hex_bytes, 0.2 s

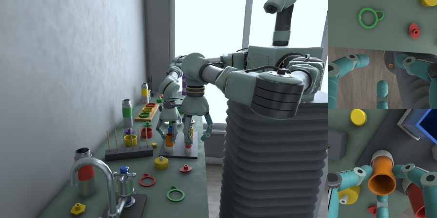R 20 460 985, 0 100 0, 100 0 -4, 33, tips 0 -25 146, 22 12 146, -20 12 147. L 98 336 715, 0 100 0, -45 0 89, 46, tips 0 31 146, 27 -16 146, -27 -16 146. Base. Camera 546, -1 31 95, 100 2 0

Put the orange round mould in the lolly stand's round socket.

800803811800800800BEF80078181D88F84E82976D854832800800800800800800ACC800800800800800800800800800800800800
